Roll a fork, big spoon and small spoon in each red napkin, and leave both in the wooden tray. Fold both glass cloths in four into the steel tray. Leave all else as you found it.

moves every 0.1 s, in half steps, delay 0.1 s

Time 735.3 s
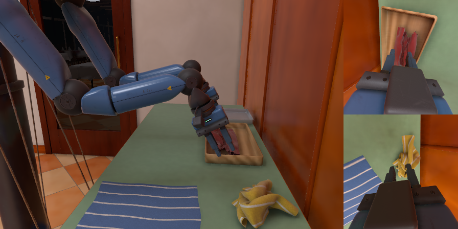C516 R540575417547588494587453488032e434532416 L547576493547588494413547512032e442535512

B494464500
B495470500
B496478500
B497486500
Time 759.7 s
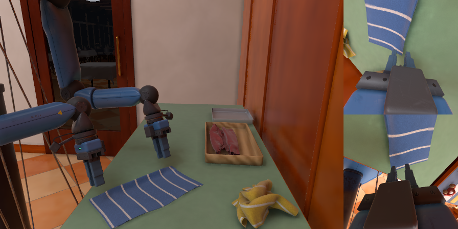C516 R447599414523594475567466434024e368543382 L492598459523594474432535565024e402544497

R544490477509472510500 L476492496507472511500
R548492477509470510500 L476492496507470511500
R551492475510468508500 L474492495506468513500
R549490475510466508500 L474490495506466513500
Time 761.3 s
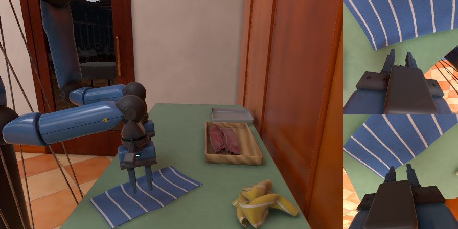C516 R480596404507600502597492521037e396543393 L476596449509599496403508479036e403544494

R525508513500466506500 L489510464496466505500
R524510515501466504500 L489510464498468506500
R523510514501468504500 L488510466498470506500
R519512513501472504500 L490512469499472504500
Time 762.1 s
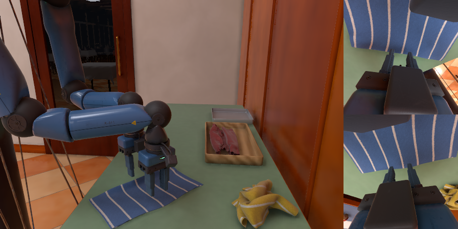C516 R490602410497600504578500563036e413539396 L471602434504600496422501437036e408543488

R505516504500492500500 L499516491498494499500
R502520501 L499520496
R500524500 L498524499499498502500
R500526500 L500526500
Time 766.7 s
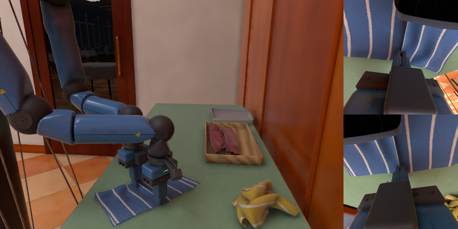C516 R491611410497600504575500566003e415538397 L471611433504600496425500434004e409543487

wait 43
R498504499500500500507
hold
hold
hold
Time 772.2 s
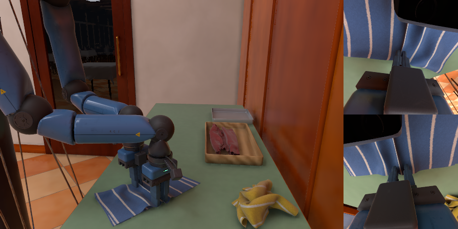C516 R491611410497600504576500565029e415538397 L471611433504600496425500434004e409543487

hold
hold
R498504499499500502511
hold
hold
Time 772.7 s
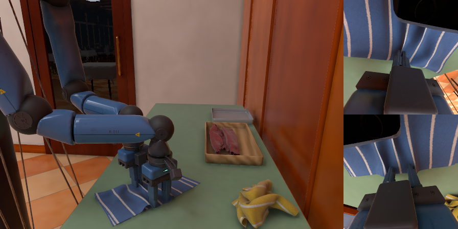C516 R491611410497600504576500565040e415538397 L471611433504600496425500434004e409543487

hold
R498502499 L497504501
R498498499 L497500501
R498490499 L497494501
R501484498 L497488501500500500500
R500482500 L499484502
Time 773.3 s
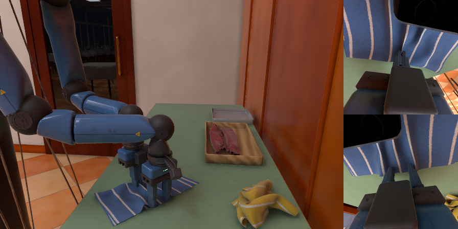C516 R491610410496600504576500565040e415538397 L471610433503600496425500434002e409543487

R499482502 L500478500
R497482501 L500476500
R497484501 L500478500
R499486502500500500506 L500480500
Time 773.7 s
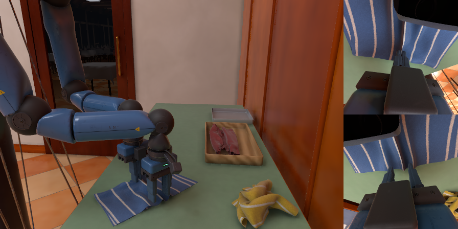C516 R490606410496600504576500565040e414539396 L471605433504600496425500434002e408543487

R499488502 L500484500
L500490500
R500498500
hold
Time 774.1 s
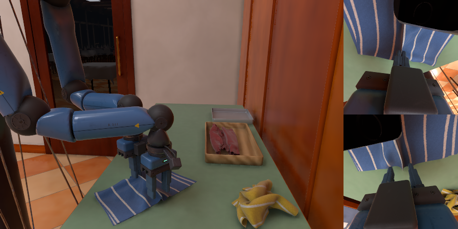C516 R490604411496600504576500565046e414539397 L471602433503600496425500434002e408543487

hold
hold
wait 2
R497508508 L500496500
R497518514500500500504 L500494500
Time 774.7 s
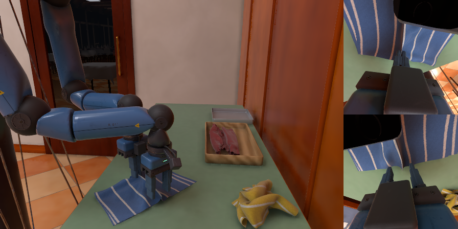C516 R490604411496600504576500565046e414539397 L471602433503600496425500434002e408543487

R497522514 L500492500
R498522512 L500492500
R499520508 L500494500
R499518502 L498496499
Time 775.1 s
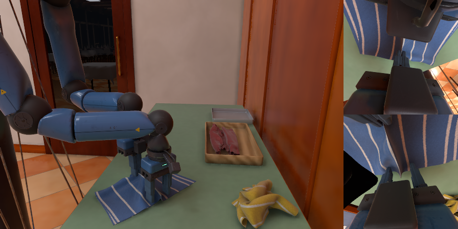C516 R490609414496600504576501565050e415538398 L471601433503600496425500434002e409543487

R500514500 L498496499
R500510500 L500498500
R500506500
hold
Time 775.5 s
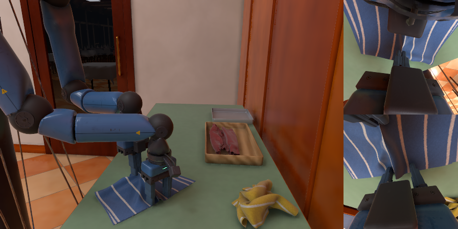C516 R490611414496600504576500565050e415538398 L471600433504600496425500434002e409543487

hold
R500506500500498500490
hold
hold
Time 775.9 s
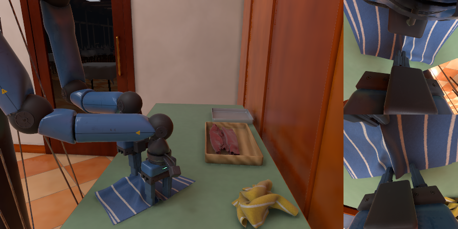C516 R490611414497600504575500566047e415538398 L471600433504600496425500434002e409543487

hold
hold
R498506499500500500497
R498506499500500500490
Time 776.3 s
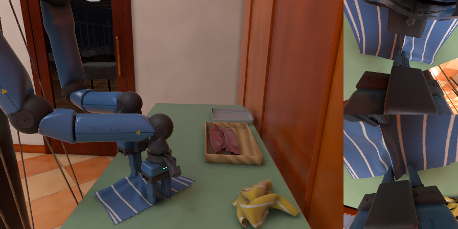C516 R490611414497600503575500566038e415538398 L471600433504600496425500434002e409543487

hold
R498506499502500501497
hold
R498506499500500500490
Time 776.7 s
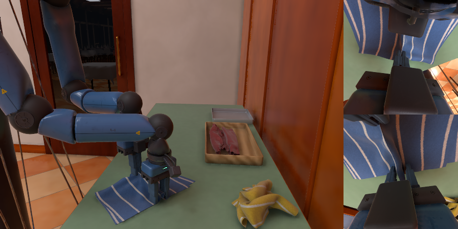C516 R490611414497600504575500566029e415538398 L471600433504600496425500434002e409543487

hold
hold
hold
R497506501500500500490
hold
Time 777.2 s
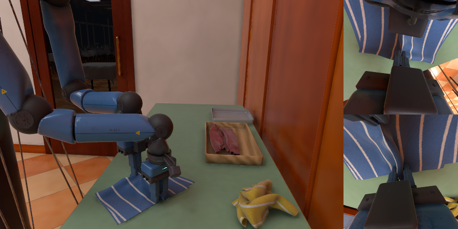C516 R490611414497600504575500566013e415538398 L471600433504600496425500434002e409543487

L500500500
hold
R498506499500500500495
R498506499500500500495
hold
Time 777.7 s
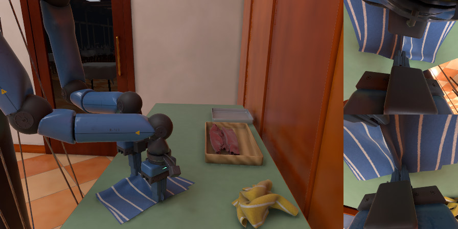C516 R490611414497600503575500566007e415538398 L471600433504600496425500434002e409543487

hold
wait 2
R498492499502498501500 L500492500500498500500
R497478501502496501500 L500484500501496498500
R500466500503494499500 L500478500501494498500
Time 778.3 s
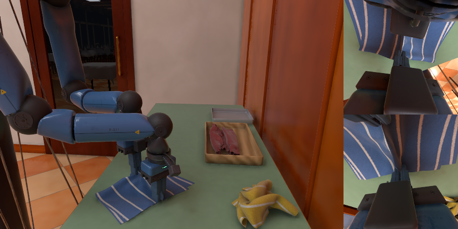C516 R490610414497600504575500567007e414538398 L471599433504600496425500433002e408543487

R500456500504494499500 L500474500501494498500
R500450500504496499500 L499470502501494496500
R500446500504496499500 L502464501502496494500
R500442500506500496500 L504458501505500493500
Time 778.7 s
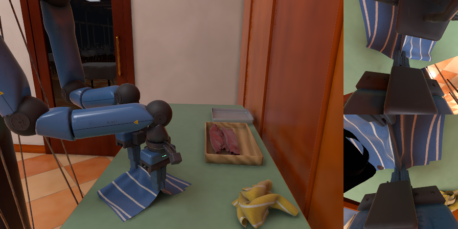C516 R490600414498600507572497569006e413539397 L471593433507600497428503430002e408543488

R501438498509506493500 L506450502505504491500
R499432496512512491500 L509442505508510488500
R499428496514518490500 L511436506511516487500
R499438496512520489500 L513442505511518487500
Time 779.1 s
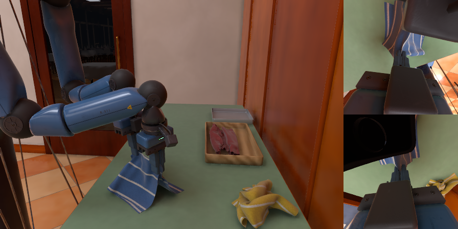C516 R490585413504599514576487564006e410540395 L473581434514599501425512435002e408543487

R501448496508522488500 L515452505509518486500
R503462499506524489500 L519464507507520487500
R502472501501524492500 L521472507503522491500
R502476501499528491500 L525476509501524490500
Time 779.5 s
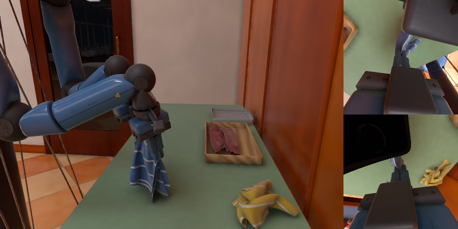C516 R490574413517597517585477547006e405541394 L477570435525597504417523449002e409543485

R502478501500530489500 L527478507502528488500
R504480499502532488500 L530480506502532488500
R504482499502534488500 L532482507502532488500
R503484499502534488500 L534482506502532488500
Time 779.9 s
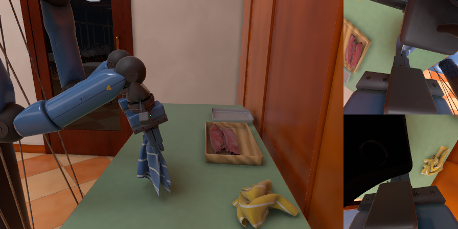C516 R491570413528595513591470527006e402542394 L483566437533594499411531467002e409543486

R504484501503534486500 L534484506502532488500
R504486501503534486500 L532486507503530486500
R503488499504530489500 L530488506503528486500
R503488499504526489500 L528488505504526489500
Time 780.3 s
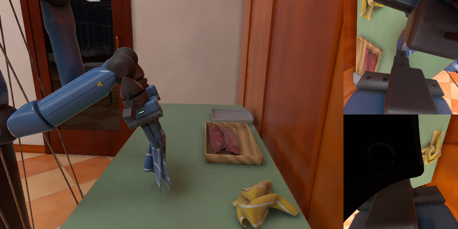C516 R492566413540591506591460500006e396543395 L491563438541591491409541492002e409543488

R503490499504524489500 L524490504503524491500
R502494501503518491500 L520492503503518492500
R502494501503514492500 L516494503503512492500
L508496501
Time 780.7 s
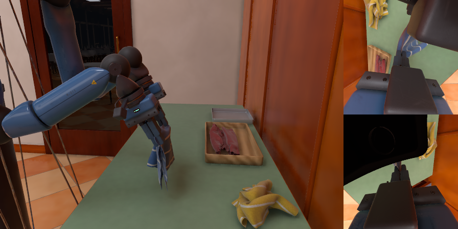C516 R492564413547588502588454487006e394544394 L495561439545588487411546505002e410543488

R500498500 L502498501501502498500
hold
hold
hold
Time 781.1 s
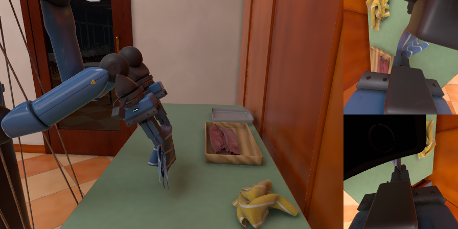C516 R493564413548588501587453485006e393544394 L496561439546588486412547507002e410543488

hold
hold
hold
hold
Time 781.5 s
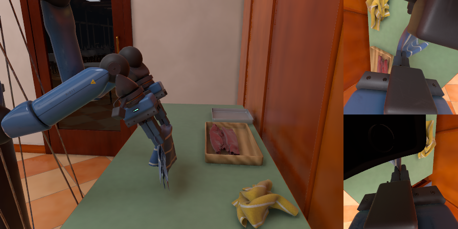C516 R493564413548588501587453485006e393544394 L496561439546588486412547507002e410543488

hold
B500504500
B501509500
B502515500
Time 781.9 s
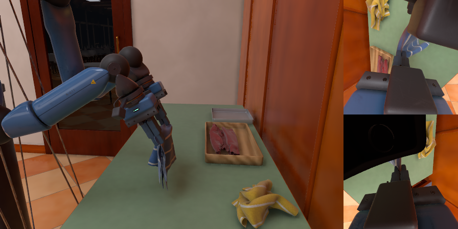C516 R493564414548588502587453485006e394544396 L496561440546588487412547507002e410543490

B503521500
B503526500
L501500504 B503531501
B504536501
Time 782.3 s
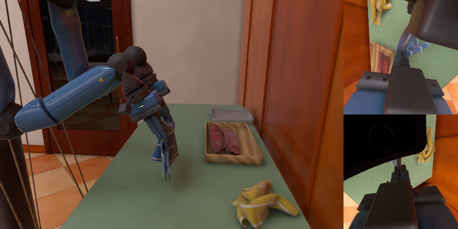C516 R496564425548588501587453485006e396544407 L499561452546588487412547507002e413543501

B505541500
B505545500
B506549501
B506553501
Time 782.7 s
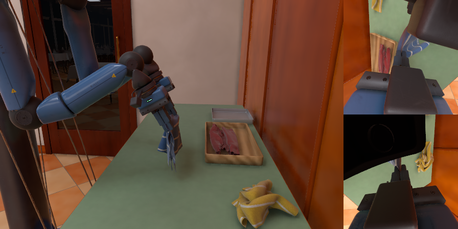C516 R500564442548588502587453485006e400544421 L503561468546588487412547507002e416543515

B506557500
B507560500
B508562501
B507563501
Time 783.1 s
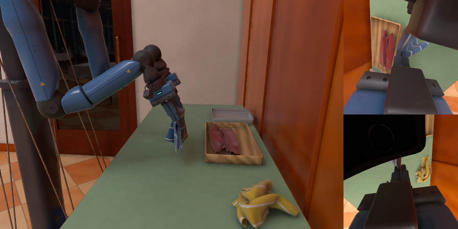C516 R506564468548588502587453485006e406544446 L510561494546588487412547507002e422543540

B507565501
B508567501
B508567500
B508567500
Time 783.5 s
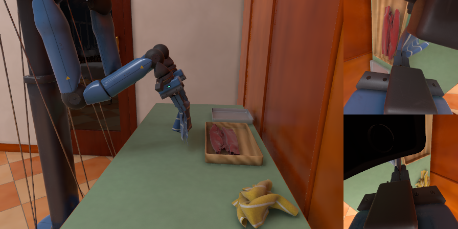C516 R514564500548588502587453485006e415544482 L518561527546588487412547507002e431543576

B508567501
B507567501
B507565501
B507563501
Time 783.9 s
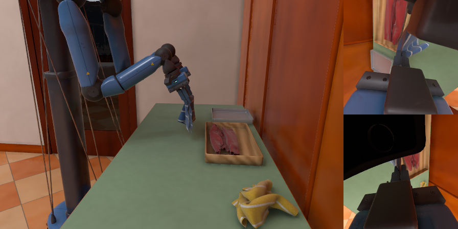C516 R522564530548588502587453486006e422544511 L525561557546588487412547506002e438543605

B507560500
B507558500
B507555501
B506551501
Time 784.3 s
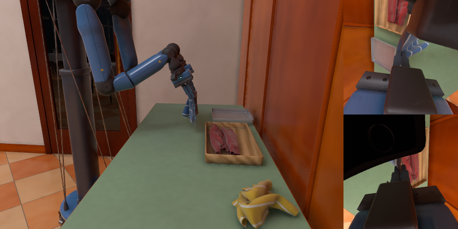C516 R528564556548588502587453486006e429544537 L531561583546588487412547506002e444543631

B505547500
B505543500
B504539501
B504534501
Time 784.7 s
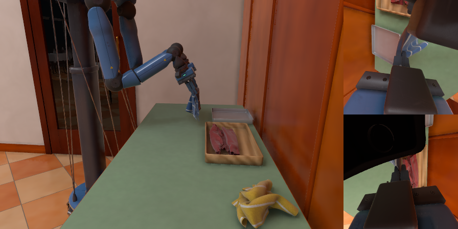C516 R532564574548588502587453486006e432544552 L535561600546588487412547506002e448543646

B503529500
B503523500
B502518500
B502512500
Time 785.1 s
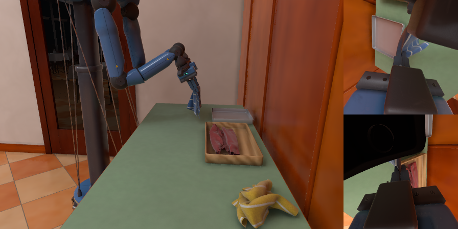C516 R535564586548588502587453486006e435544565 L538561612546588487412547506002e451543659

B501507500
hold
hold
hold
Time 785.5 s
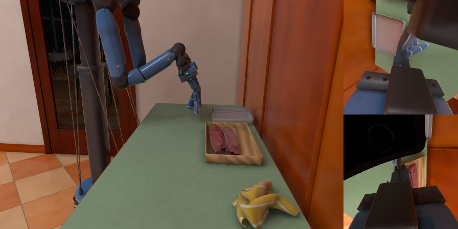C516 R535564588548588502587453486006e436544568 L539561614546588487412547506002e452543663

hold
hold
hold
hold
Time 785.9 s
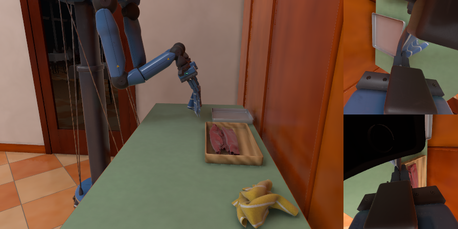C516 R535564588548588502587453486006e436544568 L539561614546588487412547506002e452543663

hold
hold
hold
hold
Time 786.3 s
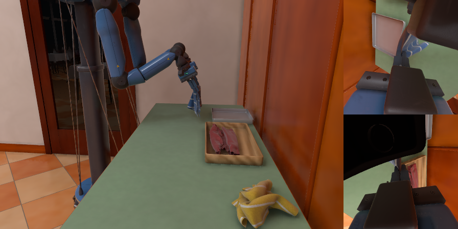C516 R535564588548588502587453486006e436544568 L539561614546588487412547506002e452543663

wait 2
R501500503 L501500503
R506500519 L506500519
R513500536 L513500536500502500500
R520500552500502500500 L520502552
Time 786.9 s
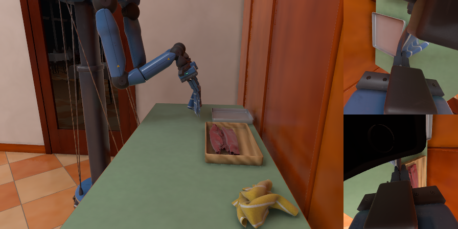C516 R536564591548588502587453486006e438543570 L539561617546588487412547506002e451543664

R524502559 L526502560
R525502555500502500500 L528502554
R529506544 L529506544500502500500
R536514530 L536516530502502501500
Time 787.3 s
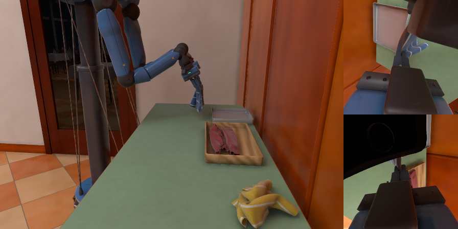C516 R542565603548588501587453485006e446542574 L545562629546588486412547507002e452543666

R543524517502500501500 L545526518502500501500
R550536509501500503500 L552536510
R556544503501500503500 L556546505501500503500
R558546497501500503500 L559550500501500504500
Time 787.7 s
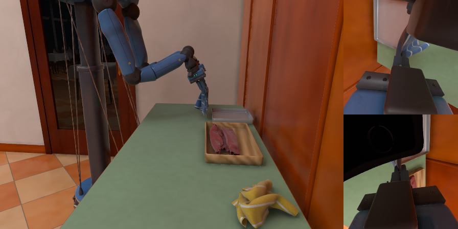C516 R552572606546589501588455485006e454539577 L556569633545588486411546508002e459542665

R560548493501500503500 L561550494501500504500
R560548491501500504500 L560550491501500503500
R558546491 L558548491501500503500
R555540489501500503500 L554542491
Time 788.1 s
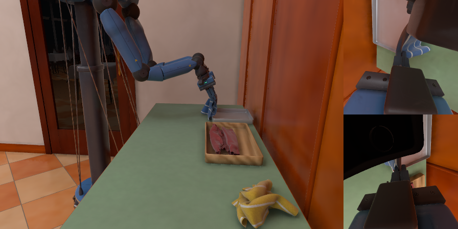C516 R566583605543590501589457484006e466534579 L569580632541590487410543508002e471538662

R551534493 L549536492499500502500
R549530494502498501500 L547532493
R545528492 L542528494
R536520494500500500500 L535522495
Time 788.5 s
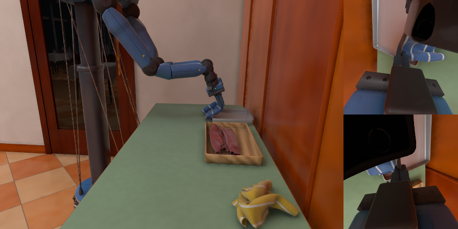C516 R576590604542591502590459485006e475528580 L579588630540591487409541508002e479534660

R525514494 L527516497502502501500
R512508496 L513508498
L503500499500500500500
R500498500500500500500
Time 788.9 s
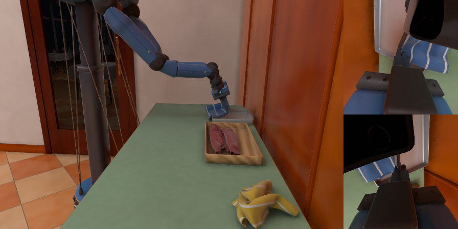C516 R582594603542591502590459485006e482523581 L586592629539591487409541509002e486529659

hold
hold
hold
hold
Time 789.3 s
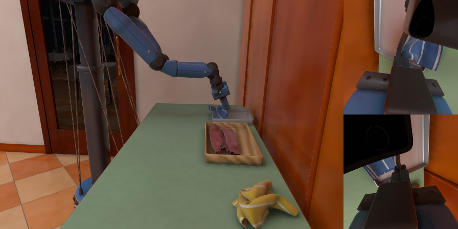C516 R582594603542591502590459485006e482522581 L585592629540591487409541509002e486529659

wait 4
R500498500
hold
Re498512499 Le500510500
Re496520499 L500498500e500518500
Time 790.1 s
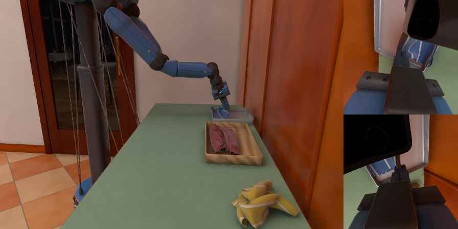C516 R582594603542591502590459485006e482523581 L585592629540591487409541509002e486530659

Re496524499 Le500520500
Re496526499 Le500522500
Re496530499 Le500526500
R500498500e496534499 Le500530500
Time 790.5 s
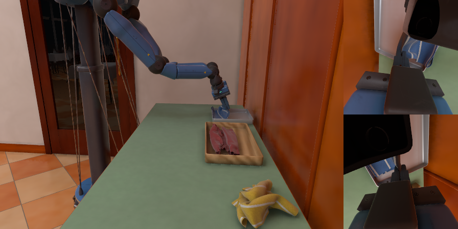C516 R582594603542591502590459485006e481529581 L585592629540591487409541509002e485535659

Re496536499 Le502532501
Re498538499 Le502534501
Re498538499 L500498500e503536499
Re500540500 Le504536499
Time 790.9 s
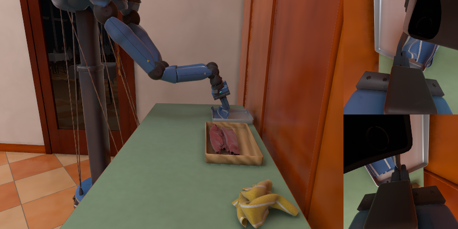C516 R582594603542591502590459485006e481535580 L585592629540591487409541509002e485541659

Re502540501 Le504536499
Re502538501 Le506536500
Re504536501 Le507534498
Re504536501 Le507534498
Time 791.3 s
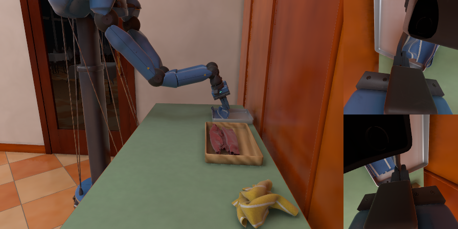C516 R582594603542591502590459485006e480544580 L585592629540591487409541509002e486550659

Re504536501 Le509534499
Re506536502 Le509534499
Re506534502 Le510534497
Re508534503 Le510532497
